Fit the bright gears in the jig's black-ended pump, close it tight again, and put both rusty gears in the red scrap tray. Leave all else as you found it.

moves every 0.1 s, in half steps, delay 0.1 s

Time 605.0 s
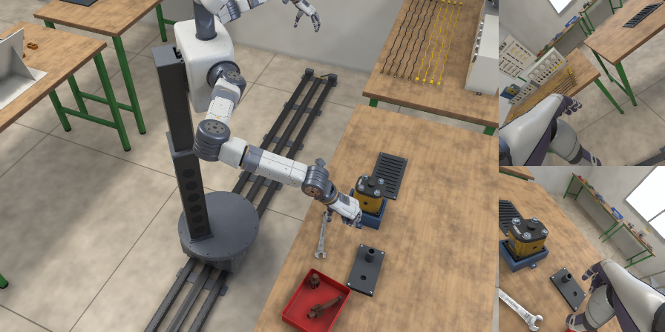C546 R566781462499600500600501491047t515504624i515589625m506543574r490540566l479539560e466713486 L563784767500600500408500539096t515510623i521397625m504396626r487396622l471397603e467752754

hold
hold
hold
hold
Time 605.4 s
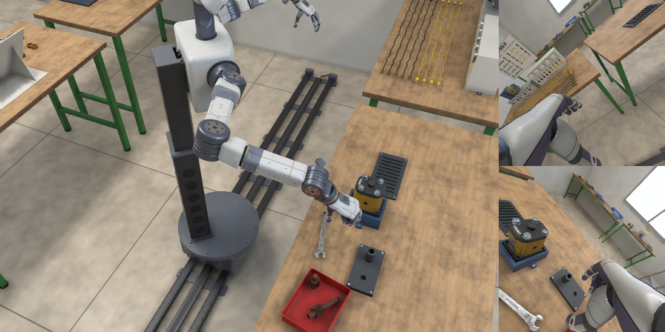C546 R566781462500600500600501491047t515504624i515589625m506543574r490540566l479539560e466713486 L563784767500600500408500539096t515510623i521397625m504396626r487396622l471397603e467752754

done
